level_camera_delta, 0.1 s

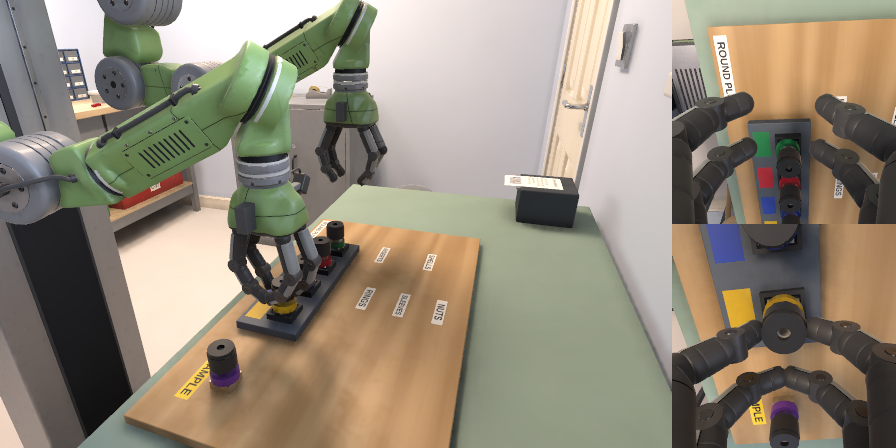R -86 299 468, 0 100 0, 91 0 -42, 24, tips 17 -20 146, 18 21 146, -18 5 141, -18 -5 141. L 23 232 757, 0 100 0, 91 0 -42, 41, tips 19 28 146, 18 -29 147, -18 -28 147, -18 28 147. Base. Camera 374, -1 40 91, 100 2 0

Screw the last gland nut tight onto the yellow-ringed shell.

R500500500500502500485t501522491i498469486m500484491r500516491 L500500500500500500501t500500500i500500500m500500500r500500500 B500500500
